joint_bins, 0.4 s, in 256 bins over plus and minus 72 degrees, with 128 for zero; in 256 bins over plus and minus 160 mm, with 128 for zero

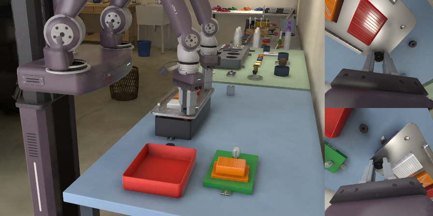R joints -21 24 31 100 -1 25 -32, 399 -62 103, 0 -1 -100, -80 60 0, 25. L joints 9 23 32 101 1 25 14, 411 241 103, -1 -1 -100, -40 92 0, 26. Torso joints 746. Base. Camera 621 -1135 491, -26 91 -33, 96 27 0

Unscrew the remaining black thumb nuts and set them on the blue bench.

128 128 128 128 128 128 40 0 128 128 128 128 129 128 215 0 128 128 128 128
